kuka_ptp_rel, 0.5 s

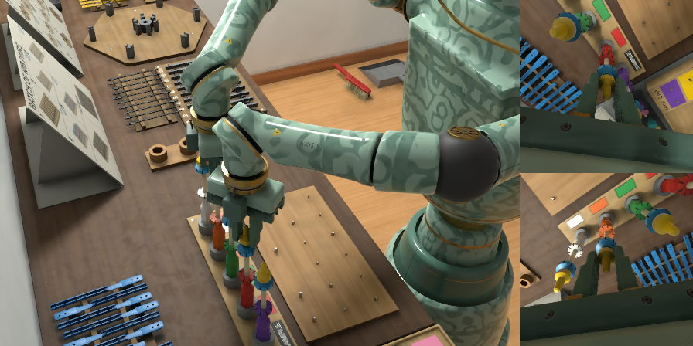R joints 118 3 -124 60 -82 87 -141, 590 -44 980, 0 0 -100, 30 95 0, 21. L joints 109 17 -105 68 134 -99 121, 591 107 978, 0 0 -100, -66 75 0, 21. Torso joints 293. Base. Camera 829 732 1706, -29 -69 -66, -92 39 0

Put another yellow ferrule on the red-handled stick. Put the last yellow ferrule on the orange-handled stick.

R: PTP_REL {A1 -0.84, A2 -0.14, A3 -0.10, A4 -0.22, A5 -0.20, A6 -0.70, A7 0.34}
R: GRIP(14.8)
L: PTP_REL {A1 -0.76, A2 -0.04, A3 -0.11, A4 0.10, A5 -0.89, A6 0.81, A7 -0.15}
L: GRIP(14.9)
